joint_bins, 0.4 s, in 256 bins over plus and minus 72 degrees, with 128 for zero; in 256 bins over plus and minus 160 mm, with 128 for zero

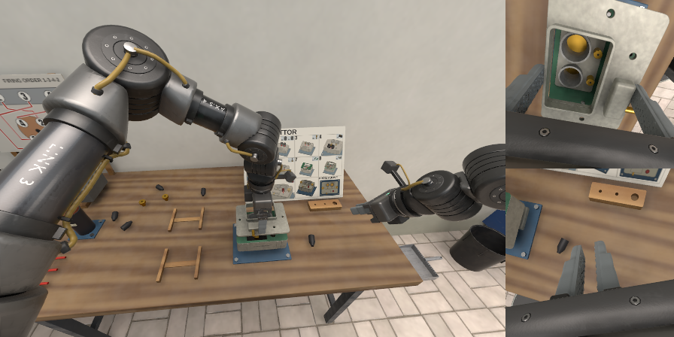R joints 110 56 -114 128 -48 -15 -59, 520 -250 1036, 46 34 -82, 59 -81 0, 14. L joints 115 -1 -124 98 -53 20 -71, 498 31 996, 0 0 -100, -98 -20 0, 99. Torso joints 768. Base. Camera 135 10 1474, 77 9 -63, 12 -99 0

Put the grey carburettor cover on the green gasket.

128 128 128 128 128 128 128 32 127 128 127 128 128 127 127 206 128 128 128 128
